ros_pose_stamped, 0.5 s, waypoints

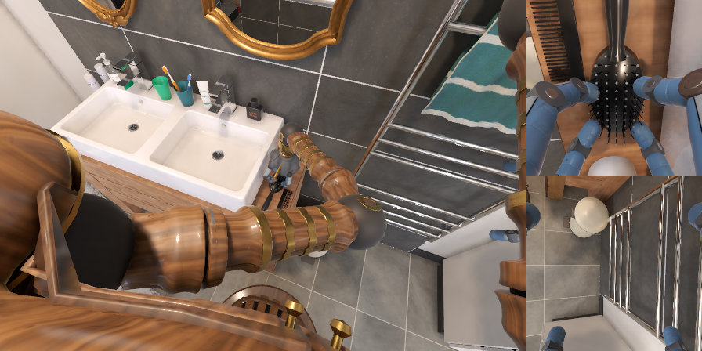R 520 -452 442, 35 40 -85, 77 -63 2, 195, tips 0 -110 179, 109 0 179, 0 109 179, -109 0 179. L 645 160 45, 0 8 -100, -66 74 6, 58, tips 0 42 179, 33 -4 182, 1 -35 178, -41 2 179. Camera 101 22 927, 50 20 -84, 37 -93 0
right_pose: {position: {x: 0.5200, y: -0.4519, z: 0.4417}, orientation: {x: -0.867, y: -0.415, z: -0.255, w: 0.109}}
right_gripper: {position: 0.1954}
right_thumb: {thumb_x: 0.0000, thumb_y: -0.1096, thumb_z: 0.1789}
right_index: {index_x: 0.1094, index_y: 0.0000, index_z: 0.1790}
right_middle: {middle_x: 0.0000, middle_y: 0.1094, middle_z: 0.1790}
right_ring: {ring_x: -0.1094, ring_y: 0.0000, ring_z: 0.1790}
left_pose: {position: {x: 0.6451, y: 0.1599, z: 0.0450}, orientation: {x: -0.355, y: 0.934, z: 0.039, w: 0.012}}
left_gripper: {position: 0.0576}
left_thumb: {thumb_x: 0.0000, thumb_y: 0.0420, thumb_z: 0.1790}
left_index: {index_x: 0.0328, index_y: -0.0038, index_z: 0.1825}
left_middle: {middle_x: 0.0008, middle_y: -0.0352, middle_z: 0.1780}
left_ring: {ring_x: -0.0411, ring_y: 0.0019, ring_z: 0.1792}

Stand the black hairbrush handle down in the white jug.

right_pose: {position: {x: 0.5204, y: -0.4519, z: 0.4416}, orientation: {x: -0.867, y: -0.415, z: -0.255, w: 0.109}}
left_pose: {position: {x: 0.6456, y: 0.1556, z: 0.0963}, orientation: {x: -0.356, y: 0.933, z: 0.032, w: 0.040}}
left_gripper: {position: 0.0418}
left_thumb: {thumb_x: 0.0000, thumb_y: 0.0340, thumb_z: 0.1760}
left_index: {index_x: 0.0123, index_y: 0.0021, index_z: 0.1742}
left_middle: {middle_x: -0.0011, middle_y: -0.0271, middle_z: 0.1749}
left_ring: {ring_x: -0.0289, ring_y: -0.0011, ring_z: 0.1751}
